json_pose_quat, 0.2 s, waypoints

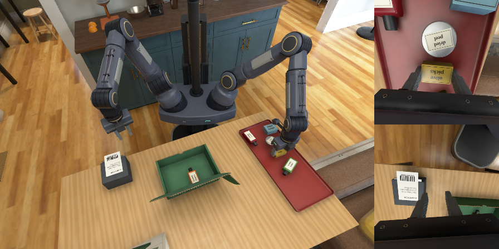R 414 -320 212, -2 0 -100, -49 87 1, 35. L 414 396 21, 0 0 -100, -34 94 0, 58. Base. Camera 915 -4 901, -62 -5 -78, 0 100 -6
{"right": {"position": [0.414, -0.320, 0.212], "rotation": [0.009, 0.255, -0.967, -0.004], "gripper": 0.035}, "left": {"position": [0.414, 0.396, 0.021], "rotation": [0.001, 0.171, -0.985, 0.000], "gripper": 0.058}, "base": [0.000, 0.000, 0.000]}

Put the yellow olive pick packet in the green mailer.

{"right": {"rotation": [0.009, 0.256, -0.967, -0.003]}, "left": {"position": [0.414, 0.395, 0.038], "rotation": [0.000, 0.171, -0.985, 0.002], "gripper": 0.054}}
